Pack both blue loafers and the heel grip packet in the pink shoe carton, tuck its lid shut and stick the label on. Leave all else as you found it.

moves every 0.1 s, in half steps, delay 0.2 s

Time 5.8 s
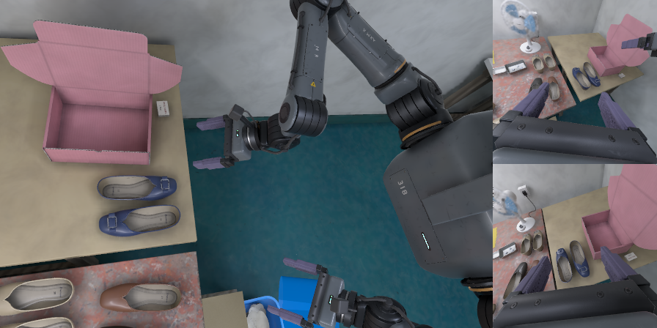C564 R518695333422562502503500600094e572632401 L565689253422554531537500593094e642647159

R500502500
R500506500 L500506500
R500514500e500514500 L500514500e500514500
R500524500e500524500 L500522500e498524500
R500532500e500532500 L500530502e498532502
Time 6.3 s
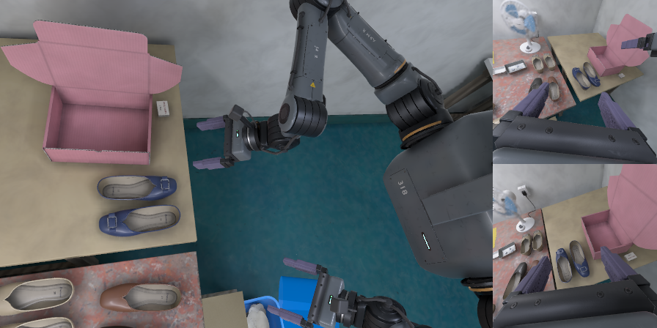C564 R518696333421562503503500600094e572633401 L565690253422554531537500593094e642649159

R500538498e500536500 L500538502e500536500
R500546500e498544500 L500548500e502544498
R500542500e500540500 L500542498e502542498
R500542500e500540500 L500542500e502542500
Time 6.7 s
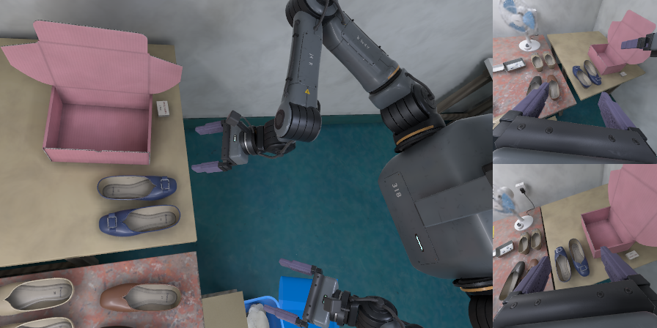C564 R518703333422562502503500600094e572639401 L565696254422554531537500593094e641654159

R500538500e500540500 L500540500e500540500
R500536500e500538500 L500538500e500538500
R500536500e500536500 L500536500e500536500
R500536500e500536500 L500534500e500536500
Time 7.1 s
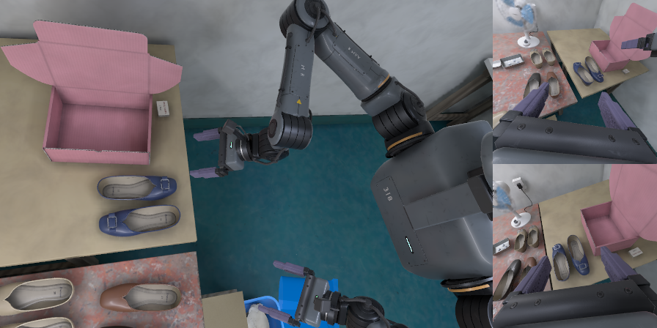C564 R518714333421562503503500600094e572650401 L565707254422554531537500593094e642666159

R500536500e500536500 L500534500e500536500
R500536500e500534500 L500536500e500534500
R500536500e500534500 L500536500e500536500
R500536500e500536500 L500536500e500536500
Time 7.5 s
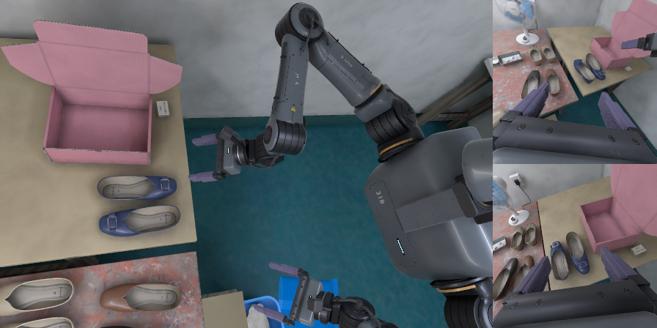C564 R518721333421562503503500600094e572656401 L565714254422554531537500593094e642672159

R500536500e500536500 L500536500e500536500
R500532500e502534500 L500534500e500534500
R500536500e502538500 L500536500e500536500
R500540500e500542500 L500540500e500540500
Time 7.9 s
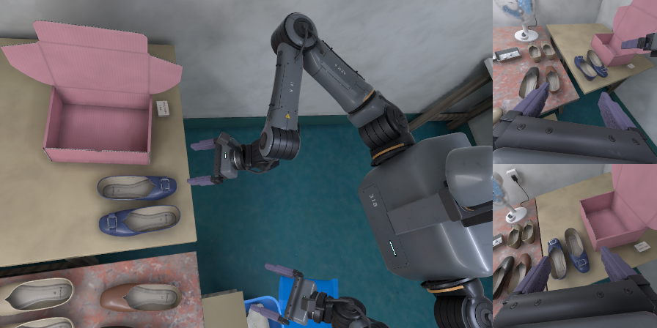C564 R518730333422562503503500600094e572666401 L565723254422554531537500593094e642682159

R500540500e500542500 L500542500e500542500
R500540500e500540500 L500540500e500542500
R500540500e500540500 L500540500e500540500
R500540500e500540500 L500540500e500540500
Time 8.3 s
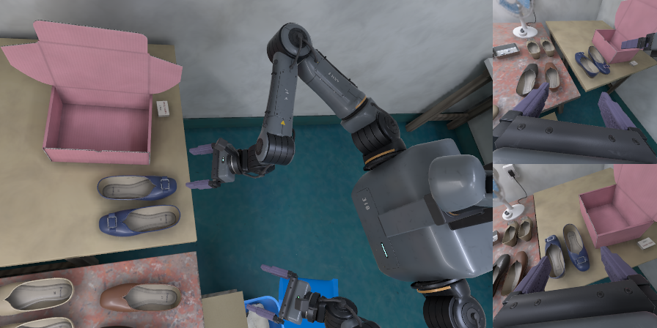C564 R518738333422562502503500600094e572673401 L564731254422554531537500593094e642689159

R500540500e500540500 L500540500e500540500
R500538500e500538500 L500538500e500538500
R500538500e500538500 L500538500e500536500
R500540500e500540500 L500540500e500538500
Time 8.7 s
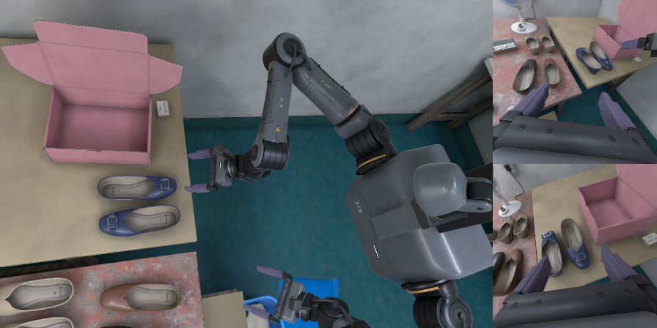C564 R518748333422562503503500600094e572684401 L565741254422554531537500593094e642700159

R500536500e500538500 L500536500e500538500
R500526500e502532500 L502526500e498530500
R500518500e502522500 L500518500e498520502
Re502514502
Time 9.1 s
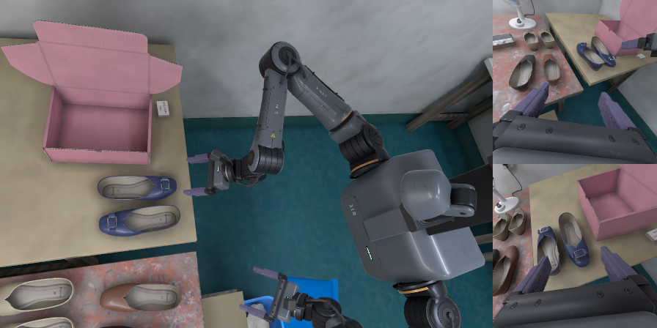C564 R518756333422562503503500600094e572692401 L565749254422554531537500593094e642708159

R500502500
L500502500
hold
hold
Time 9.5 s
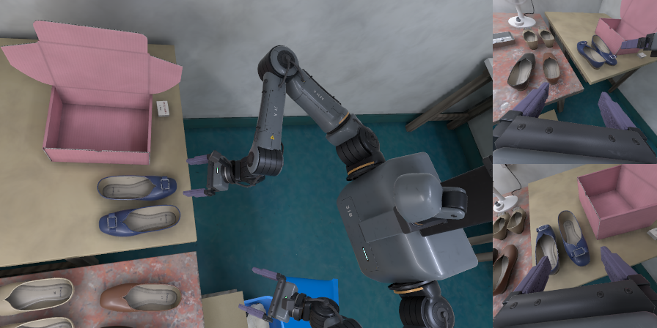C564 R518757333421562502503500600094e572694401 L564751254422554531537500593094e642709159

R495506497498498500496e503496503
R488510491497496497483e507496508
R479518485493494492500
R467526481490490490464
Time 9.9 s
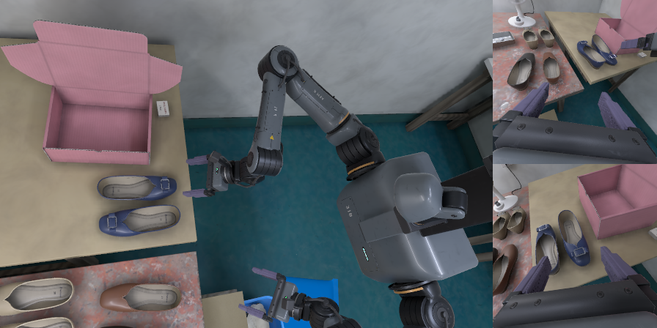C564 R518758333422562502503501600094e572693401 L565751254422554531537500593094e642709159

R457536472487486487500
R448540468485484486474
R446540468485484486500
R450536468485484486485
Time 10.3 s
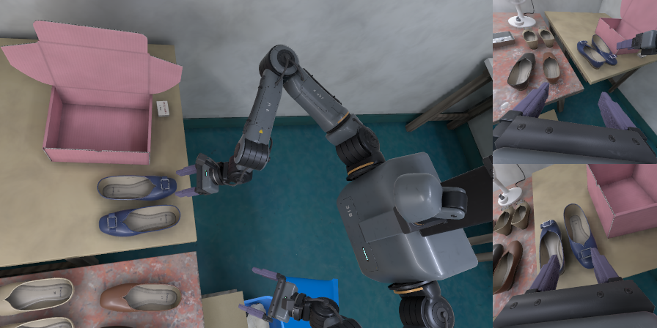C564 R511764328427568492496507600058e574697405 L565751254422554531537500593094e642709159

R459530472486486489500
R466526478488490491495
R475520482491492494500e493506492
R484512488495494497500e497500495
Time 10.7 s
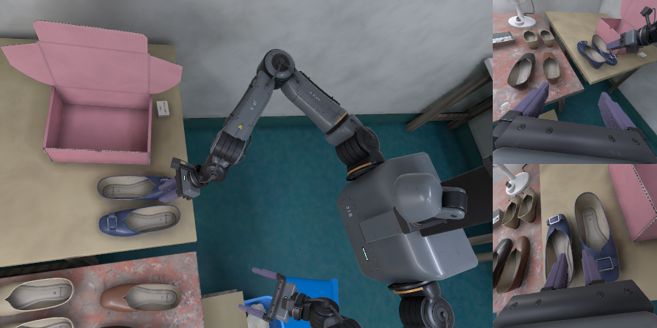C564 R500772322436573477487519597029e573703405 L565751254422554531537500593094e641709159

R493506494497498497500
hold
hold
hold
